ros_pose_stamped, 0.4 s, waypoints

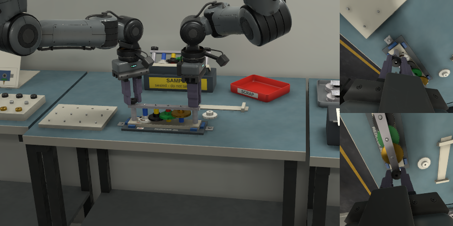R 354 -106 87, 0 1 -100, 100 -6 0, 23. L 354 78 87, 0 0 -100, 66 -75 0, 23. Base. Camera -1122 -388 693, 89 22 -39, 22 -98 -4
right_pose: {position: {x: 0.3544, y: -0.1064, z: 0.0874}, orientation: {x: -0.727, y: -0.687, z: -0.002, w: 0.002}}
right_gripper: {position: 0.0230}
left_pose: {position: {x: 0.3542, y: 0.0781, z: 0.0865}, orientation: {x: -0.935, y: -0.353, z: 0.000, w: 0.001}}
left_gripper: {position: 0.0230}
base: {forward: 0.0000, left: 0.0000, turn_left: 0.000}

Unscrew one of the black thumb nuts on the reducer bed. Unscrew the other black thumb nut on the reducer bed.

right_pose: {position: {x: 0.3543, y: -0.1075, z: 0.0873}, orientation: {x: -0.337, y: -0.941, z: -0.001, w: 0.002}}
right_gripper: {position: 0.0140}
left_pose: {position: {x: 0.3540, y: 0.0772, z: 0.0866}, orientation: {x: -0.679, y: -0.734, z: 0.000, w: 0.001}}
left_gripper: {position: 0.0141}
base: {forward: -0.0001, left: 0.0001, turn_left: 0.000}
